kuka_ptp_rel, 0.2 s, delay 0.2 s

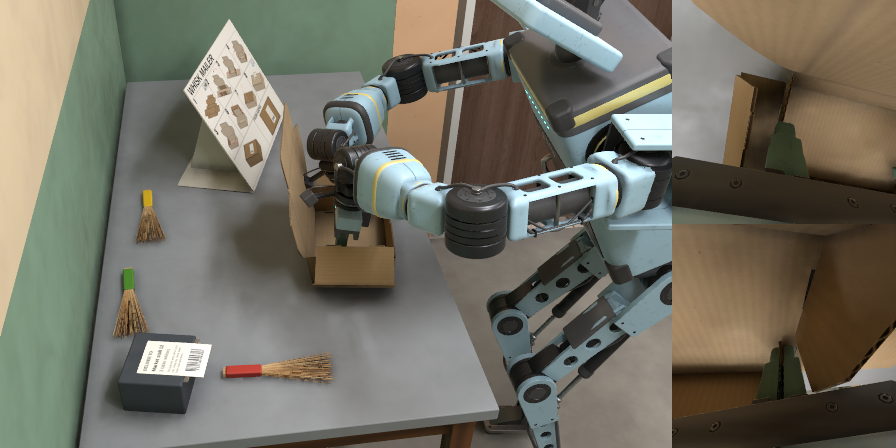R joints 100 19 -84 74 -92 102 -139, 495 -121 22, -38 -10 -92, 25 -97 0, 3. L joints 120 26 -101 91 83 -76 63, 565 112 92, 14 0 -99, -6 -100 -1, 0. Torso joints 383. Base. Camera 691 1309 1062, -8 -80 -60, -100 8 2

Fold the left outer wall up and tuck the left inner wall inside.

R: PTP_REL {A1 0.00, A2 -0.03, A3 0.00, A4 -0.07, A5 0.00, A6 0.00, A7 -0.04}
R: GRIP(3.8)
L: PTP_REL {A1 -0.28, A2 -0.02, A3 -0.10, A4 0.00, A5 -0.26, A6 0.19, A7 0.10}
